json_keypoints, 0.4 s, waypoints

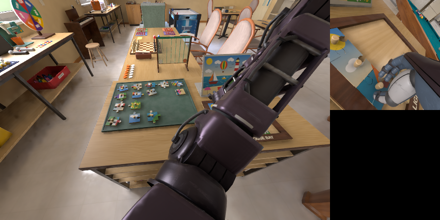R -7 -533 37, 0 0 -100, -73 -69 0, 27, tips 12 20 105, 22 59 105, 5 60 105, -8 34 52, -18 33 47. Base. Head -60 48. Camera 88 -72 509, 34 -58 -74, -87 -50 0
{"arm": {"points": [-7.0, -533.2, 157.3, 10.4, -517.0, 37.3, -23.6, -549.2, 37.2], "thumb": [12.4, 19.8, 104.5], "index": [21.8, 58.6, 105.4], "middle": [5.5, 59.8, 104.9], "ring": [-7.9, 34.2, 52.4], "little": [-17.9, 33.2, 47.4]}, "base": [0.0, 0.0, 0.000], "head": [-1.047, 0.836]}

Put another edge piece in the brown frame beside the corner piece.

{"arm": {"points": [31.4, -529.9, 182.9, 47.6, -509.2, 63.0, 16.4, -550.0, 62.8], "thumb": [12.4, 17.8, 104.5], "index": [20.8, 61.5, 105.8], "middle": [5.5, 61.4, 105.4], "ring": [-8.8, 34.2, 55.5], "little": [-17.9, 33.2, 48.4]}, "base": [0.1, -0.1, 0.000]}
